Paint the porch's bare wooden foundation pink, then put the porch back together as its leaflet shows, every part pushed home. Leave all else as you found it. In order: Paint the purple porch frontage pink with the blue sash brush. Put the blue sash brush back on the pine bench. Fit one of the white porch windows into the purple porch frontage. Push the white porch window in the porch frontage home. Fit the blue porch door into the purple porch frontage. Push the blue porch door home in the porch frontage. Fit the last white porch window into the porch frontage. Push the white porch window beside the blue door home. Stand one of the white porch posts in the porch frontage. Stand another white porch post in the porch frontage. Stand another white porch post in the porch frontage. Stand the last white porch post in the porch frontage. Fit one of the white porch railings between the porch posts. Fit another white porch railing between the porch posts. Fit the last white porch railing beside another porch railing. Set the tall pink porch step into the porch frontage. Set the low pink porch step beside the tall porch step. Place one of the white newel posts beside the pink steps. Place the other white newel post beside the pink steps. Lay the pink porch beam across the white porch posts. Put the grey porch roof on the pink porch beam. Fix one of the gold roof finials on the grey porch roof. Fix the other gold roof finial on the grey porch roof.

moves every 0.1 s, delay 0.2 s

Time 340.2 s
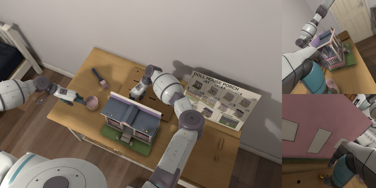C563 R490843408494600495414492449013t521535653i523581655m509554593e554750334 L400817391526597497404526510046t521488653i521397654m509446593e289724328

R500515500t500499500i500501500m500500501
R500508500t500501500i500498500m500501500
Rt500504499i500495499m500500496
hold
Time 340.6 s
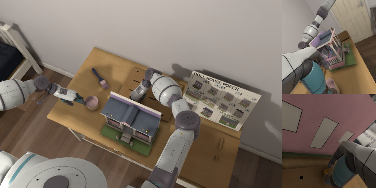C563 R490849408494600495414492449012t522535653i523581655m508554593e551754334 L400817391526597497404526510046t521488653i521397654m509446593e289724328

Rt500500501i500500501m500500502
Rt500500501i500499501
Rt500501501i500497501m500500503
R500500500t500504500i501495500
